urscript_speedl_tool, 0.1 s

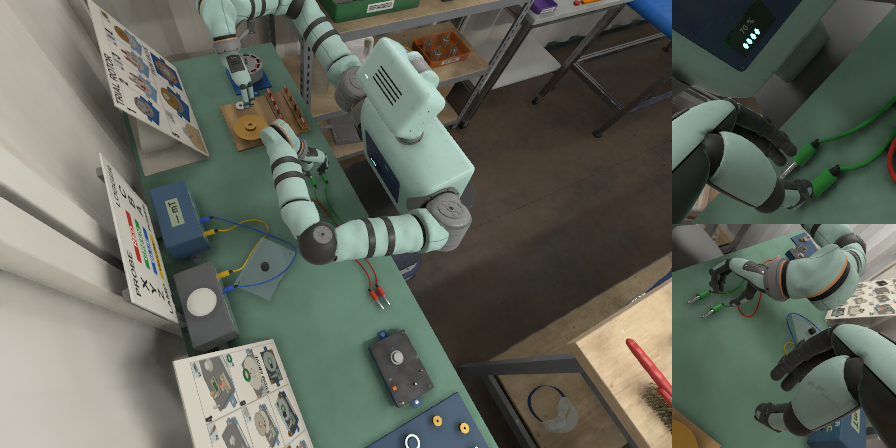R -173 656 679, 0 100 0, 43 0 -90, 23, tips 13 22 104, 18 57 105, 3 57 105. L 20 803 555, 0 100 0, -91 0 -41, 24, tips 13 -21 104, 18 -57 105, 3 -58 105. Base. Camera 859, 9 90 43, 99 -10 0

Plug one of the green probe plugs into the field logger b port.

speedl(in_tool([0.000, 0.000, 0.000, 0.00, 0.00, 0.00]), a=5) # right
rq_move(181) # right
set_thumb([0.000, 0.000, 0.000]) # right
set_index([0.000, 0.000, 0.000]) # right
set_middle([0.000, 0.000, 0.000]) # right
speedl(in_tool([0.000, 0.008, 0.102, 0.00, 0.00, 0.00]), a=5) # left
rq_move(181) # left
set_thumb([0.000, 0.000, 0.000]) # left
set_index([0.000, 0.000, 0.000]) # left
set_middle([0.000, 0.000, 0.000]) # left
set_base([0.000, 0.000, 0.00])
